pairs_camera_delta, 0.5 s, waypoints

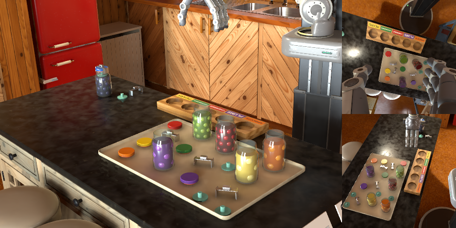R 111 -334 1832, 5 92 38, 81 19 -55, 141, tips 0 -84 177, 30 81 179, 0 81 179, -30 81 179. Base. Camera 816, -5 -92 -38

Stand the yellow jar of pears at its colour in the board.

position x=+28 y=+87 z=-73 rotation rx=+0.6 ry=+6.0 rz=+2.4 grip=-24 thumb thumb_x=+0 thumb_y=+12 thumb_z=+1 index index_x=+0 index_y=-14 index_z=+0 middle middle_x=+0 middle_y=-14 middle_z=+0 ring ring_x=+0 ring_y=-14 ring_z=+0 | base forward=+0 left=+0 turn_left=+0.0
